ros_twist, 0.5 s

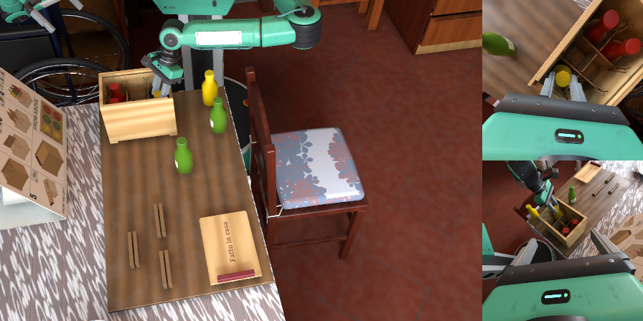R 426 -343 377, 35 68 -64, 88 -48 -2, 110. L 519 -86 164, 23 -27 -94, -75 -66 1, 30. Base. Camera 1630 156 1281, -61 1 -79, -1 100 2

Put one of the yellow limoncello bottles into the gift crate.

right_twist: {linear: {x: 0.000, y: 0.000, z: 0.000}, angular: {x: 0.00, y: 0.00, z: 0.00}}
right_gripper: {position: 0.110}
left_twist: {linear: {x: 0.000, y: -0.002, z: -0.009}, angular: {x: 0.00, y: 0.00, z: 0.00}}
left_gripper: {position: 0.020}
cmd_vel: {linear: {x: 0.000, y: 0.000}, angular: {z: 0.000}}
